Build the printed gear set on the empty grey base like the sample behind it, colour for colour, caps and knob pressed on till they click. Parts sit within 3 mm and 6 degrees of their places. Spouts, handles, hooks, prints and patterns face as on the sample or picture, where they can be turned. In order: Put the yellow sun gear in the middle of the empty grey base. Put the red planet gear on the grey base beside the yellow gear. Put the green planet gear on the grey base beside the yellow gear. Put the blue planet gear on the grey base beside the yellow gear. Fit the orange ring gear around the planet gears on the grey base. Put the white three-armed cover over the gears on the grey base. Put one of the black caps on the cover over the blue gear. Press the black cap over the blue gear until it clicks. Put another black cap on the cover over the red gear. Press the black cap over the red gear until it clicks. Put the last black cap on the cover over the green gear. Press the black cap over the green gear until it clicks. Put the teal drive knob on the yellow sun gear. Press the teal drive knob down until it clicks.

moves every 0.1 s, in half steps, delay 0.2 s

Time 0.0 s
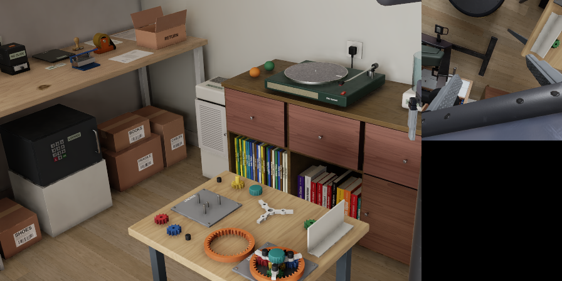C526 R624641531500600501400500509110e621563448

hold
B502500504
B507500513
B514500526
R501500502 B521500538
B528501550
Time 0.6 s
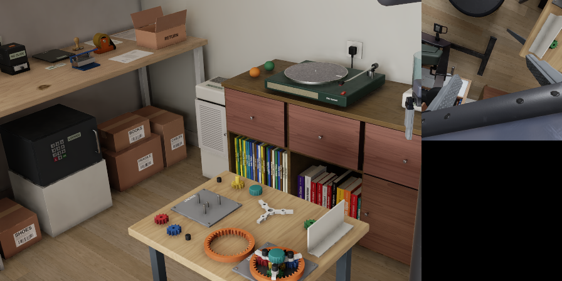C526 R621641532500600501400500506110e621563449

B533501559
B536502567
B539502571
B541502575
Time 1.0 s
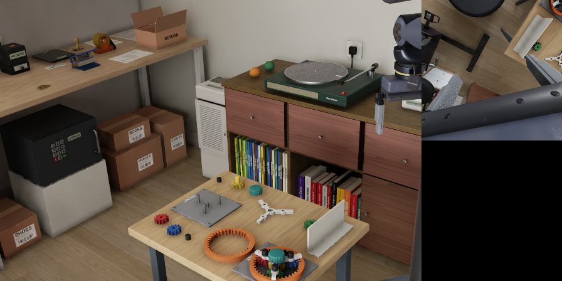C526 R605641544500600501400500490110e618563461

B541502575
B539502573
B537502569
B534501562
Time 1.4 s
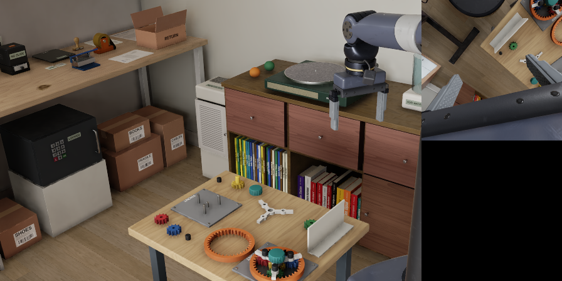C526 R580641556500600501405500468110e612563477

B530501555
R502500499 B524501545
B517500532
B511500520
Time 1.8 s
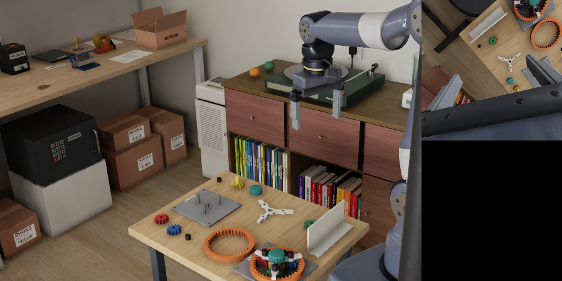C526 R558641561500600501413500451110e603563490

B505500508
hold
hold
hold
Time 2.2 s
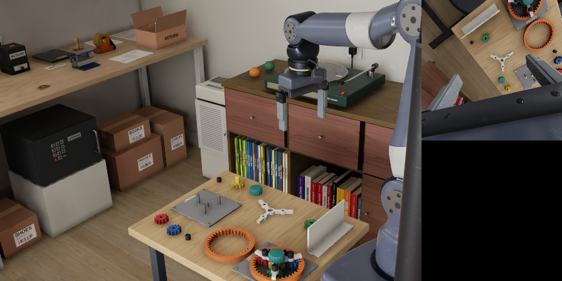C526 R552641562500600501415500447110e599563494

hold
R491512516500500500460
R480528533500500500460
R466546553500500500460
R456556565500500500460
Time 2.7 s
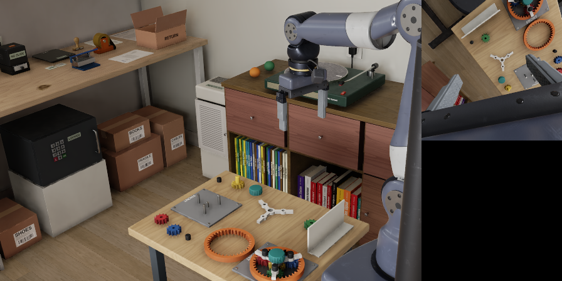C526 R551642563500600501415500447110e598563495

R452564573500500500460
R452562573500498500460
R452562573501498502465
R452564573
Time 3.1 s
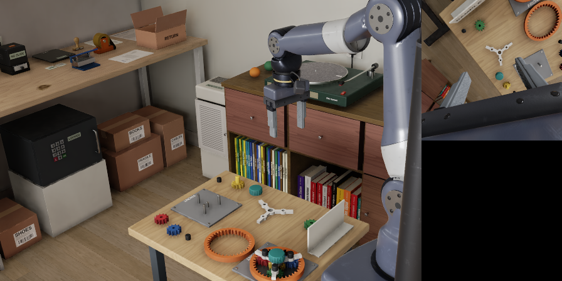C526 R542654576500600500415500447073e587566511

R452564573
R452562573
R452562573
R450564574
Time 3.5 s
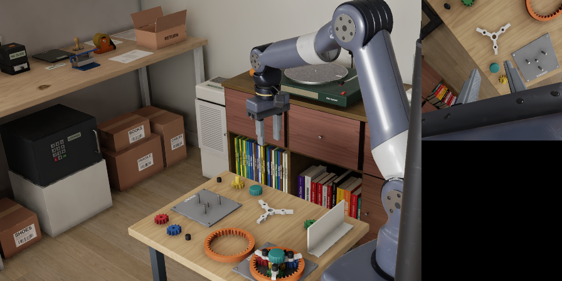C526 R531668592500600500416500446038e575575529

R452562573
R452562573500498500500
R455564570
R461566561
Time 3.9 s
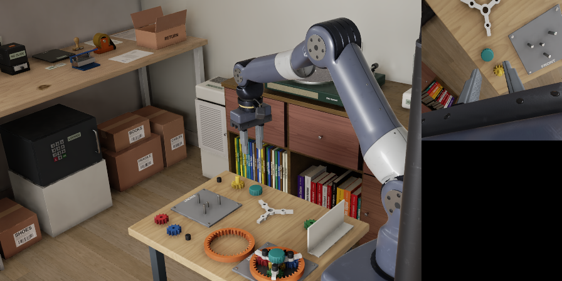C526 R520682608500600500416500446038e564589545

R470568547
R478568534
R489550517
R498534505
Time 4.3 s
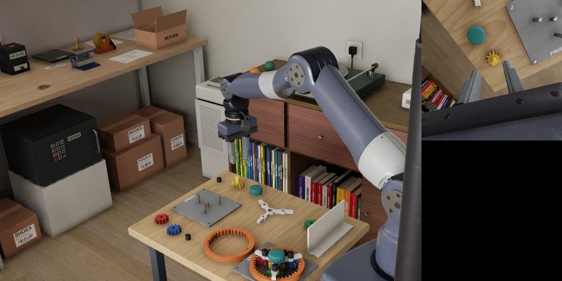C526 R511697622500600499416500446038e556608557

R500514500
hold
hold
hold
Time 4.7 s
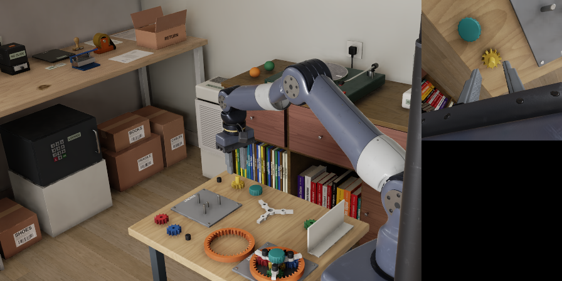C526 R510706624500600500416500446038e554615560

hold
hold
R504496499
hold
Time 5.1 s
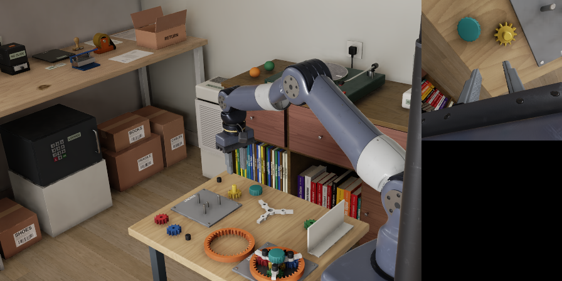C526 R510706624500600500416500446038e554615560

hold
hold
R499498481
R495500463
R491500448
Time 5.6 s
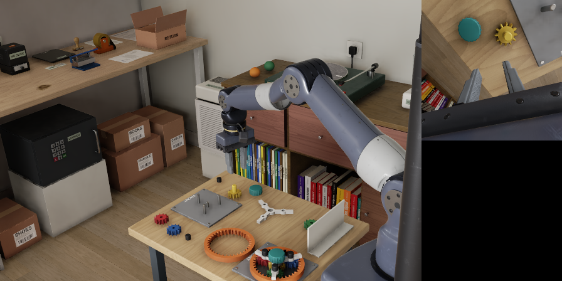C526 R510705624500600500416500446038e554614559

R490500444
R492500456
R496500472
R499500485
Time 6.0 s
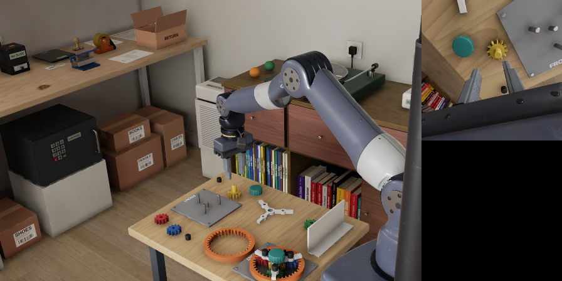C526 R508706614500600500416500446038e553608554

hold
hold
R502498499
R502500499
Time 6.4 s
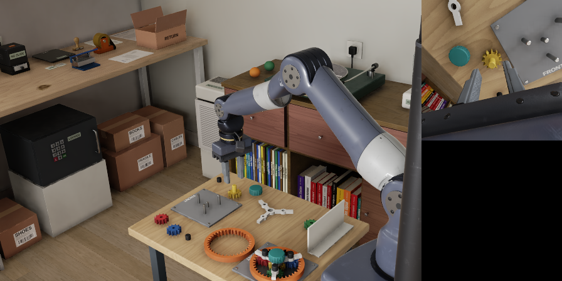C526 R507706611500600500416500446038e553606553

R502512499
R502526499
R502530499
R502526499
R502522499
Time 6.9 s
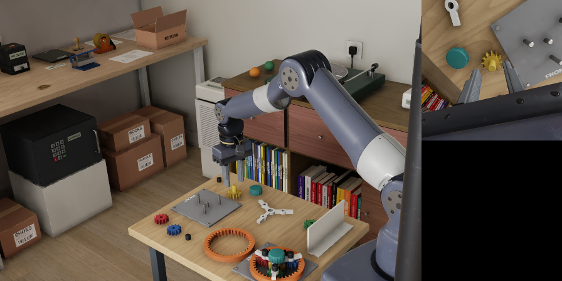C526 R507710611500600500416500446038e552607553

R502518499
R502510499
hold
hold
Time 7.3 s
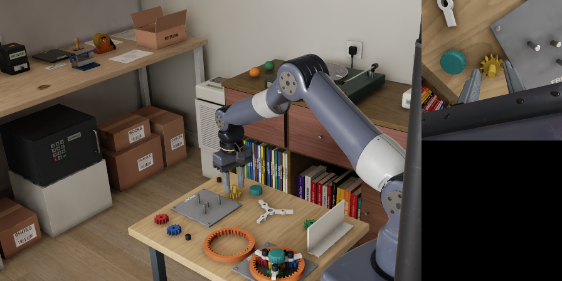C526 R507715611500600500416500446038e551610555

R502498499500500500462
hold
hold
hold
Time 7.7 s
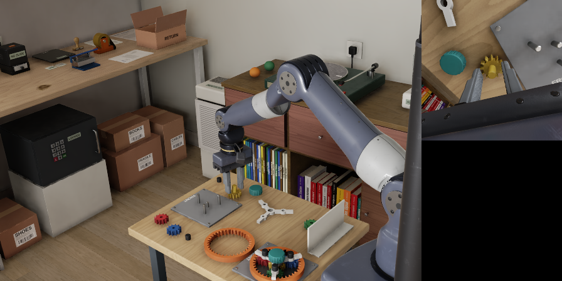C526 R507715611500600500416500446030e551610555

hold
hold
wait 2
R502476499
R499454498
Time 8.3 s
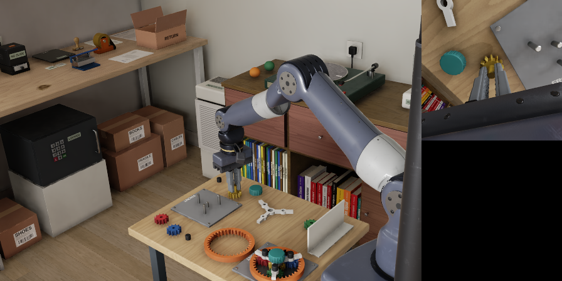C526 R507715611500600500416500446013e551610555

R487438488
R472434476
R448454457
R430480443
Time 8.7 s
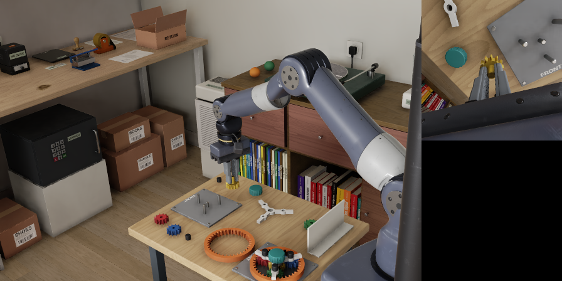C526 R506707610500600500416500446013e552606552

R427504441
R442518451
R463524469
R486524486
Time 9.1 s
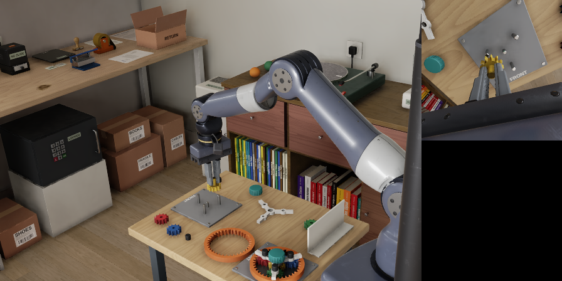C526 R491702598500600500416500446013e546605546

R499514496
hold
R502500499
hold
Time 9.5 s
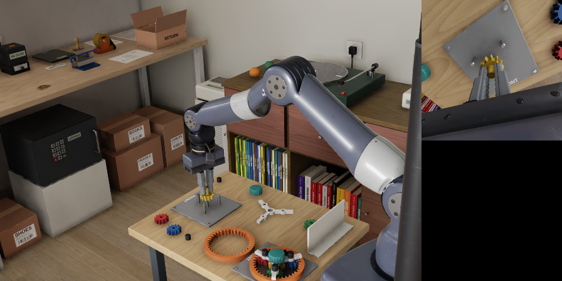C526 R487706595500600500416500446013e542608545

hold
hold
R504500499
R503504497503502501500
R500506496
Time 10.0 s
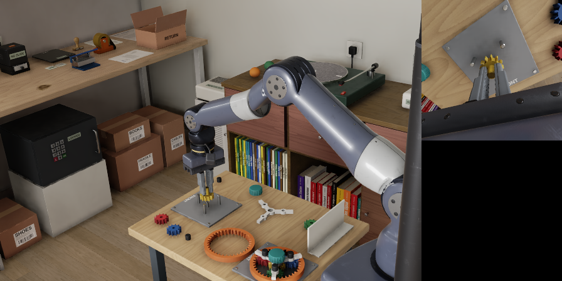C526 R487706595500600500416500446013e542608545

R500508496
R503510497
R503510497
R501508497
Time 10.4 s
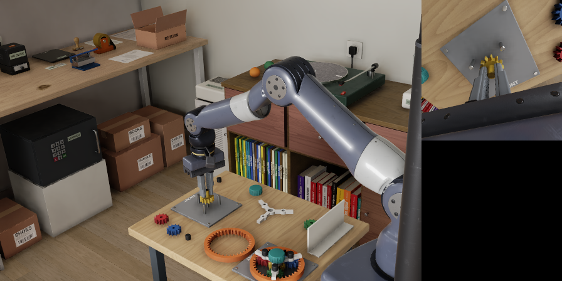C526 R487708594500600501416500446013e542608544

R502508499
R502510499
R502510499
R502508499
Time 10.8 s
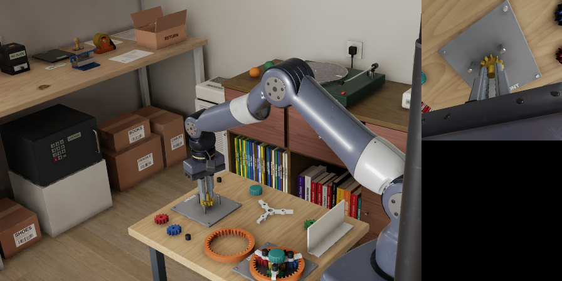C526 R487711594500600501416500446013e541609545

R502508499
R502506499
hold
hold
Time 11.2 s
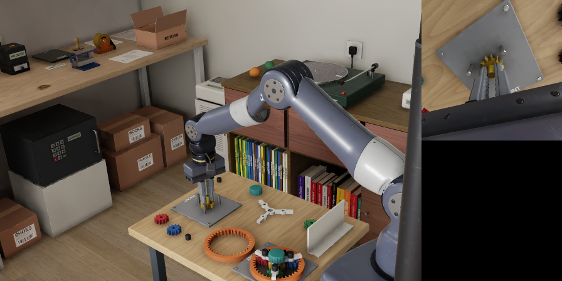C526 R487713594500600501416500446013e541610545

R502498499500500500510
R502498499500500500509
hold
hold
R504496499
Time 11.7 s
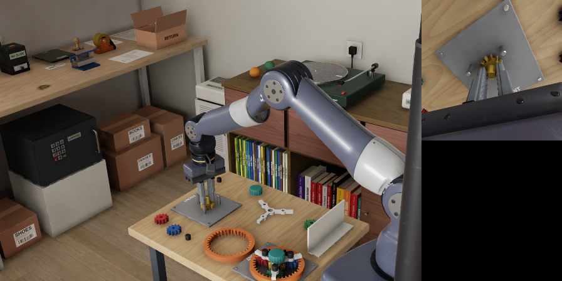C526 R487713594500600501416500446022e541611545

R504480499
R497464499501500502537
R477458489501498502500
R451462477
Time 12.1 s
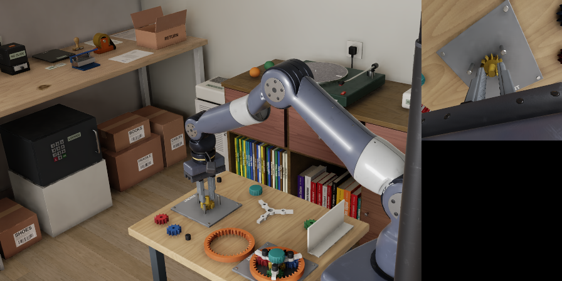C526 R487711594500600501416500446023e541610545

R429478469500498500500
R416494463500496500500
R411500460500496500500
R416502463500498500500
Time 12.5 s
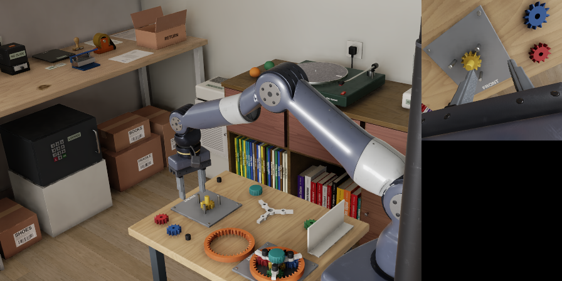C526 R475705589499600501417500445058e538610541

R431514468500498500500
R447526477
R472528487
R490522495
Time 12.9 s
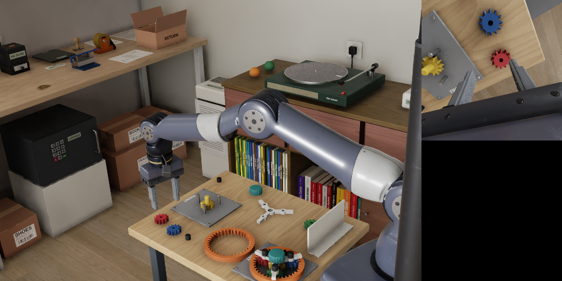C526 R457707581500600501418500443059e528624538

R499510498
hold
hold
hold
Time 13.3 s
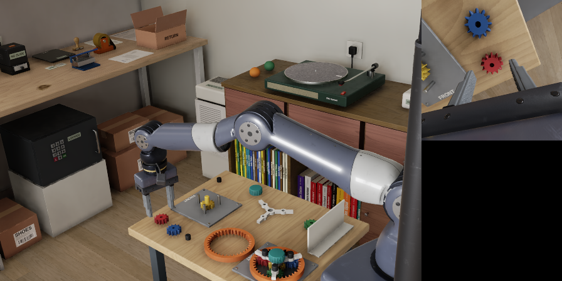C526 R454711580500600501418500443059e525631537

R503510501500498500500
R503522501498496501500
R502526499
R500520500
R502516499
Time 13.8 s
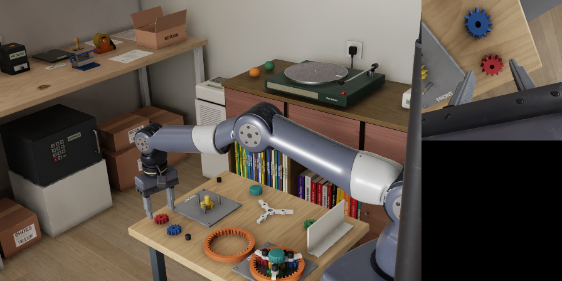C526 R454714580500600500419500442059e525633538

R502514499
R502506499
hold
R502496499501500502460
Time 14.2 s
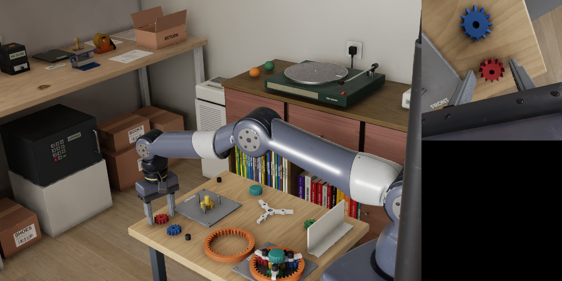C526 R454718580499600500419499442059e524636538

R504498499500500500460
R502498499500500500460
R502498499500500500460
R502496499500500500490
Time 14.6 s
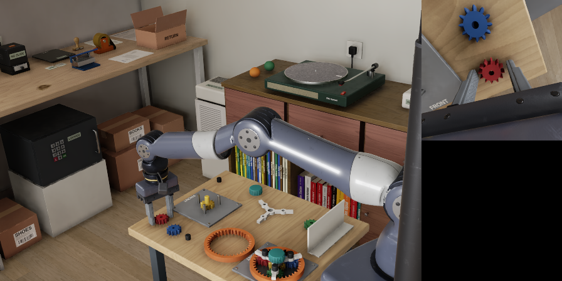C526 R454718580499600500419499442045e524635538

R502498499500500500490
R502498499501500502490
hold
hold
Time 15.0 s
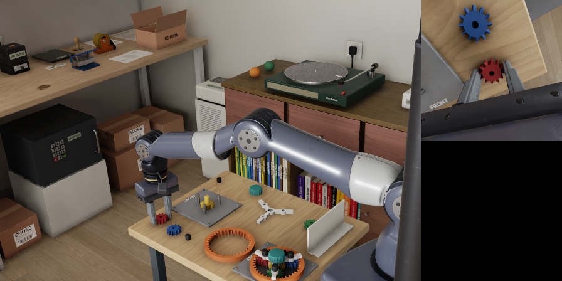C526 R454718580499600500419500442039e524636538

hold
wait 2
R504480500
R504458500
R513440506500498500500
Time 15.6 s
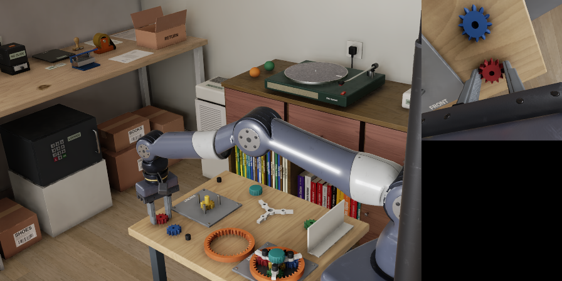C526 R454718580499600500419499442039e524635538

R525436516499494498500
R548452533499490498500
R567472550500484500500
R579486558500482500500
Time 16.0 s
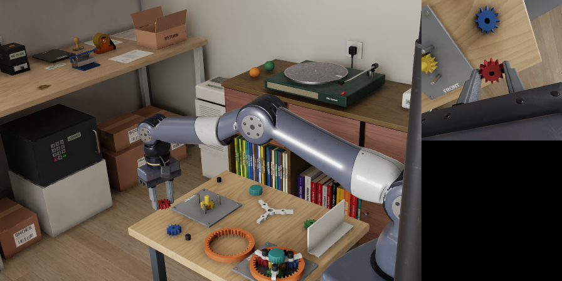C526 R458706583499600500421500439039e527627538

R581496558500482500500
R569504549500484500500
R558508541502486499500
R537514525502492499500
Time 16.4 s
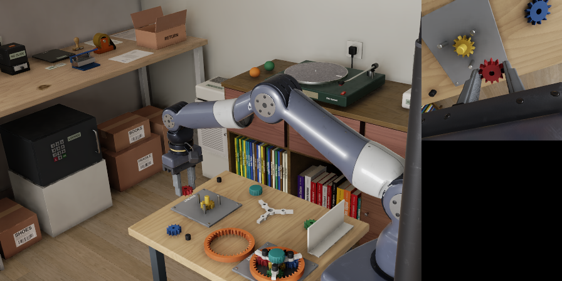C526 R474704595499600500429499429039e535618544

R519516512500496500500
R506512504
hold
hold
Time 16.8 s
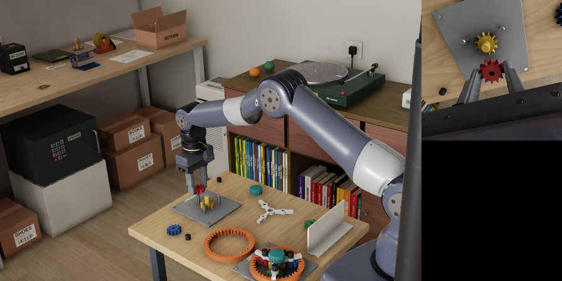C526 R480708600500600500433500425039e539616547

hold
R501500497
R501504497
R502508499500498500500
R502508499
R502508499
